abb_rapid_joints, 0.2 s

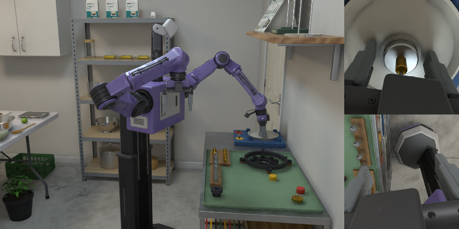R joints 152 73 67 120 65 146 -135, 346 -295 359, 0 0 -100, -81 -59 0, 94. L joints 143 39 -13 95 -27 -37 26, 491 505 51, 15 6 -99, 41 -91 0, 72. Torso joints 758. Base. Camera 1060 -1536 705, -50 83 -25, 86 51 0
T_ROB_R: MoveAbsJ [151.6,72.7,66.9,120.2,65.3,146.5,-134.5], vmax, fine, tool0;
T_ROB_R: g_MoveTo 94.0;
T_ROB_L: MoveAbsJ [142.8,39.0,-12.8,94.9,-26.6,-37.2,26.3], vmax, fine, tool0;
T_ROB_L: g_MoveTo 72.0;
Set_torso [757.7];
Set_base [0.0,0.0,0.0];

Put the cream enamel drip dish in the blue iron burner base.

T_ROB_R: MoveAbsJ [151.6,72.6,67.0,120.1,65.3,146.4,-134.5], vmax, fine, tool0;
T_ROB_L: MoveAbsJ [142.7,39.0,-12.8,94.8,-26.6,-37.3,26.3], vmax, fine, tool0;
